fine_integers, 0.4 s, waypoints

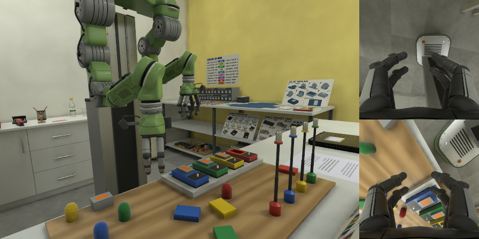R 404 -255 835, 1 1 -100, -70 72 0, 50, tips 18 -33 146, 18 33 147, -18 32 146, -18 -33 146. L 221 180 916, 0 0 -100, -4 -100 0, 49, tips 18 33 147, 18 -32 147, -18 -32 147, -18 32 147. Base. Camera 812 -655 1057, -61 78 -17, 79 61 -3
40367,-25468,83473,-11741,29037,137,4961,1827,-3271,14618,1842,3290,14659,-1842,3244,14624,-1842,-3276,14629,22078,17966,91634,-31388,581,-30,4930,1843,3282,14655,1842,-3248,14658,-1842,-3248,14658,-1842,3248,14660,0,0,0

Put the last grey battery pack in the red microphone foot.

35809,-38695,83102,-18835,25109,-48,4987,1827,-3241,14613,1842,3270,14645,-1842,3280,14614,-1842,-3257,14636,22074,17948,91643,-31376,582,-37,4959,1843,3323,14705,1842,-3239,14691,-1842,-3239,14692,-1842,3241,14694,-7,5,0
